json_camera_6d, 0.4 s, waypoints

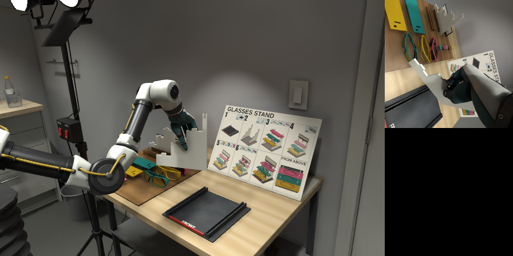R -24 63 1018, 30 95 8, 15 -13 98, 0, tips 15 38 125, 21 54 126, 4 51 125, -13 48 122, -28 49 109. Base. Camera 582, -5 -95 -31
{"arm": {"position": [-0.024, 0.063, 1.018], "rotation": [-0.942, 0.284, 0.181, 0.148, -0.134, 0.980], "gripper": 0.000, "thumb": [0.015, 0.038, 0.125], "index": [0.021, 0.054, 0.126], "middle": [0.004, 0.051, 0.125], "ring": [-0.013, 0.048, 0.122], "little": [-0.028, 0.049, 0.109]}, "base": [0.000, 0.000, 0.000]}

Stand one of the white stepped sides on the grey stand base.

{"arm": {"position": [-0.017, 0.098, 1.014], "rotation": [-0.901, 0.367, -0.233, -0.271, -0.055, 0.961], "gripper": 0.000, "thumb": [0.014, 0.052, 0.120], "index": [0.020, 0.046, 0.122], "middle": [0.004, 0.048, 0.124], "ring": [-0.012, 0.046, 0.121], "little": [-0.027, 0.050, 0.109]}, "base": [0.000, 0.000, 0.000]}
